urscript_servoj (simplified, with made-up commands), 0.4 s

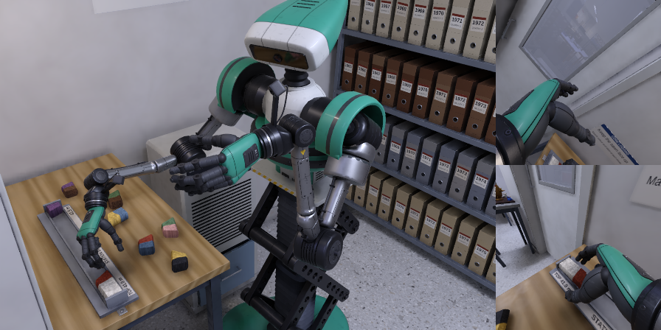R joints 31 23 -11 78 68 -69 -14, 564 -152 99, -14 53 -84, 90 42 11, 68, tips 15 5 125, 24 88 125, 6 89 126, -9 40 66, -21 39 59. L joints 40 12 5 136 26 -90 93, 492 173 520, 61 -78 -12, -78 -62 8, 96, tips 15 12 123, 21 -106 124, 4 -106 125, -13 -107 122, -28 -104 102. Torso joints 324. Base. Camera 878 802 924, -56 -66 -51, -76 65 -1
right: servoj([0.5397, 0.3943, -0.1971, 1.3547, 1.1882, -1.2115, -0.2378])
right: rq_move(74)
right: set_thumb([0.015, 0.005, 0.125])
right: set_index([0.024, 0.088, 0.125])
right: set_middle([0.006, 0.089, 0.126])
right: set_ring([-0.009, 0.040, 0.066])
right: set_little([-0.021, 0.039, 0.059])
left: servoj([0.6944, 0.2082, 0.0844, 2.3737, 0.4555, -1.5730, 1.6238])
left: rq_move(0)
left: set_thumb([0.015, 0.012, 0.123])
left: set_index([0.021, -0.106, 0.124])
left: set_middle([0.004, -0.106, 0.125])
left: set_ring([-0.013, -0.107, 0.122])
left: set_little([-0.028, -0.104, 0.102])
set_torso([0.324])
set_base([0.000, 0.000, 0.0000])

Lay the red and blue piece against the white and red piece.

right: servoj([0.5910, 0.4402, -0.2533, 1.3354, 1.2469, -1.3371, -0.4956])
right: set_thumb([0.015, 0.006, 0.125])
right: set_index([0.023, 0.089, 0.126])
right: set_ring([-0.010, 0.040, 0.066])
set_base([0.000, 0.000, 0.0003])
